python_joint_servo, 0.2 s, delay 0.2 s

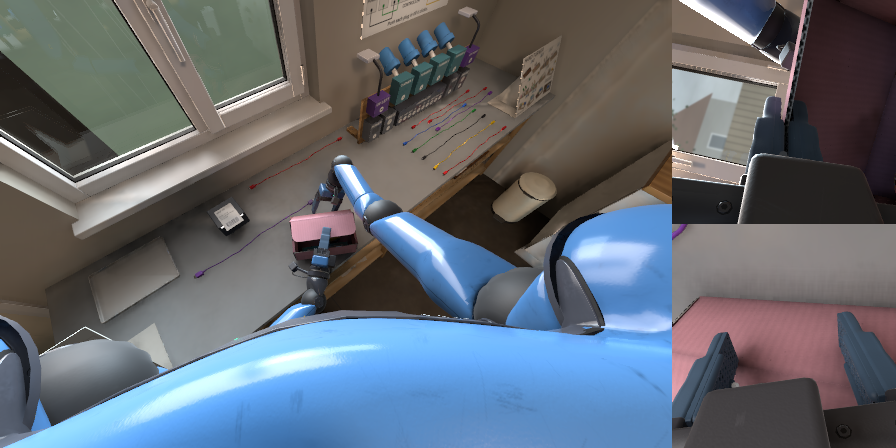R joints -9 43 33 23 -85 3, 600 -41 74, -21 37 -91, 0 -93 -37, 78. L joints -51 -17 95 -122 -39 30, 434 -34 204, 94 -31 16, 17 0 -99, 7. Torso joints 747. Base. Camera 96 -10 875, 47 -8 -88, -16 -99 0
right.servo_j([-0.161, 0.750, 0.571, 0.409, -1.487, 0.054])
right.gripper.move(0.078)
left.servo_j([-0.893, -0.299, 1.653, -2.130, -0.679, 0.526])
left.gripper.move(0.007)
torso.move(0.747)
base.move(0.000, 0.000, 0.000)

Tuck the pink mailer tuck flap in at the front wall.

right.servo_j([-0.163, 0.734, 0.575, 0.410, -1.474, 0.052])
left.servo_j([-0.889, -0.295, 1.643, -2.153, -0.681, 0.542])
left.gripper.move(0.000)
